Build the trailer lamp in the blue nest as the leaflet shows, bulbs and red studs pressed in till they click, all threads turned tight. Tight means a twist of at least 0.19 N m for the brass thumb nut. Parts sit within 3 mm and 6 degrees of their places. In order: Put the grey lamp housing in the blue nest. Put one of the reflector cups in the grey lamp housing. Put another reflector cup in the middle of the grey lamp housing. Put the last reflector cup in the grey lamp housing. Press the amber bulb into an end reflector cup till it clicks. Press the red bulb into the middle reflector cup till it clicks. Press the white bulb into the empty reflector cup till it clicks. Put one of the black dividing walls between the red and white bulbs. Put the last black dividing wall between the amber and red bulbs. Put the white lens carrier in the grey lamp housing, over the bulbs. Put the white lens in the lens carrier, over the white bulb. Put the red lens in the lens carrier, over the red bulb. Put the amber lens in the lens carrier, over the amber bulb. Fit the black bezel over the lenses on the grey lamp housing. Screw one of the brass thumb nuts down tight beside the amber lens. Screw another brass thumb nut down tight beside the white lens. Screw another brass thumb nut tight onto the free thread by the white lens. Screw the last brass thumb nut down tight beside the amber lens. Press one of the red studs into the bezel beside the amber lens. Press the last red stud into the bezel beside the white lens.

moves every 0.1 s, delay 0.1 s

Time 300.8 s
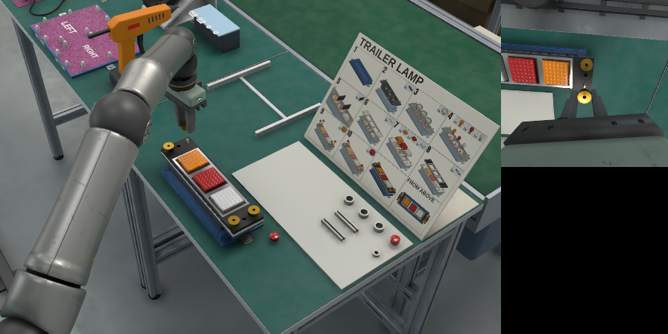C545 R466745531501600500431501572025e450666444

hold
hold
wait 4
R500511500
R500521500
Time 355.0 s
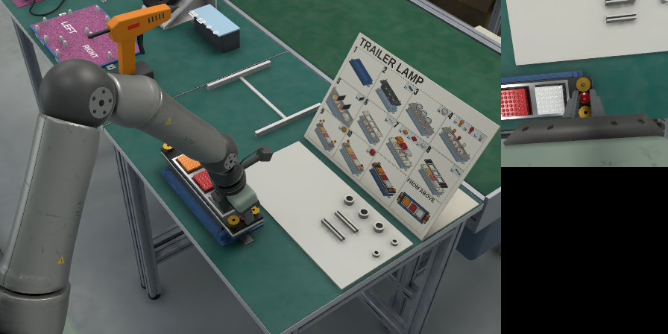C545 R501755469523596516556500417020e443632418

hold
R500501500
R500505500
R500509500
R500512500
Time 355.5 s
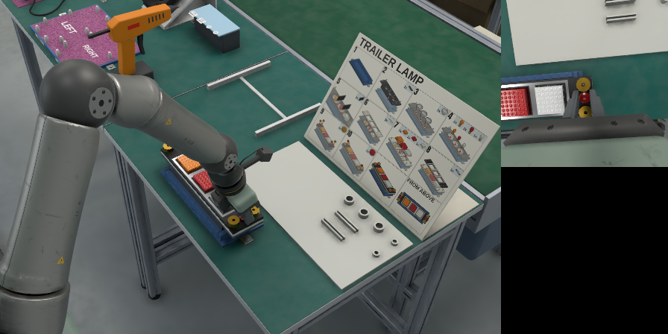C545 R501755470523596516556500417020e443632418

R500515500
R500515500
R500514500
R500508500
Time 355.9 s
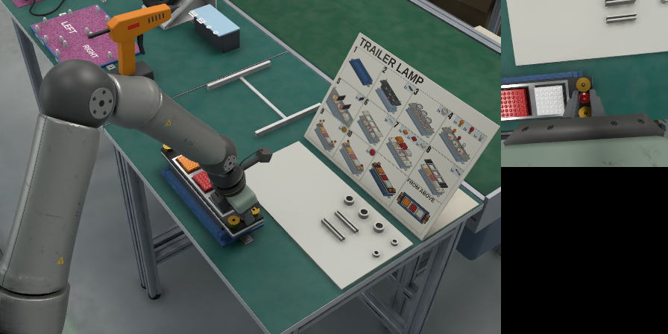C545 R501756470523596516556500417020e444632419

R500502500
R500497500
R500494500
R500494500
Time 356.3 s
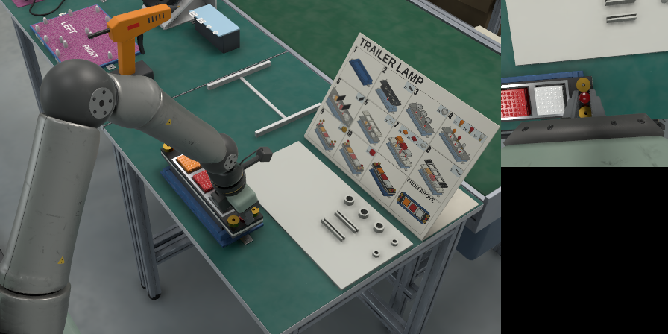C545 R501755470523596515556500417020e443632418

hold
hold
hold
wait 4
R500501500
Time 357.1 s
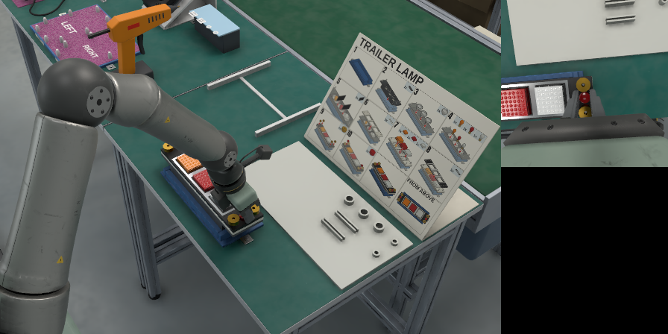C545 R501754470523596515556499417020e443632418

R501504500500500500510
hold
R499501500
hold
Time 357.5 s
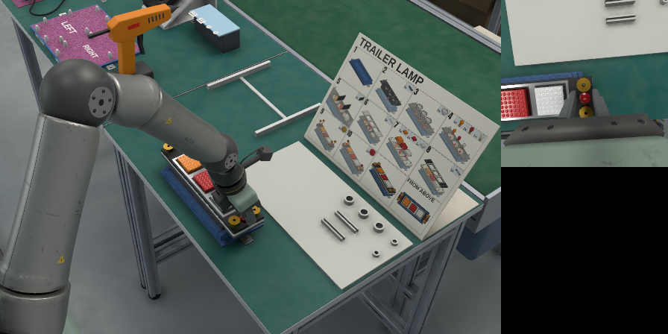C545 R502755470523596515556499417030e443632419

hold
hold
R500489500
R500477500
R498465502500500502500
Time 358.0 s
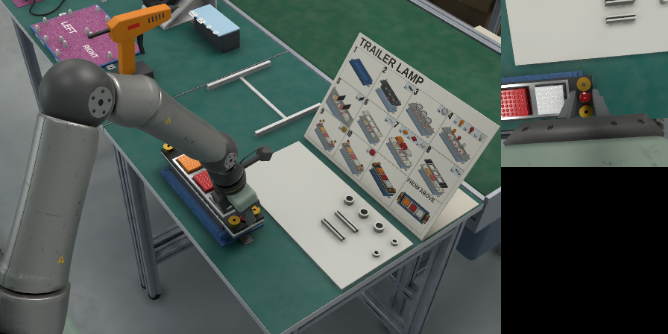C545 R501752470523596515556499417030e441630416

R495457506498500504500
R489455513495500506500
R483459520493500509531
R481469522492500511500
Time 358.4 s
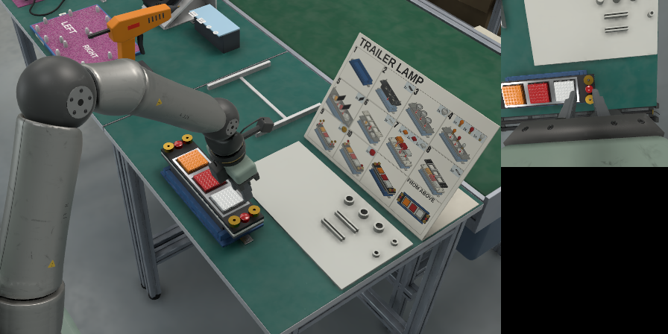C545 R499736473518598512557500418030e438626411

R481478521492500511500
R485487517494500508500
R490494511496500506500
R495497505
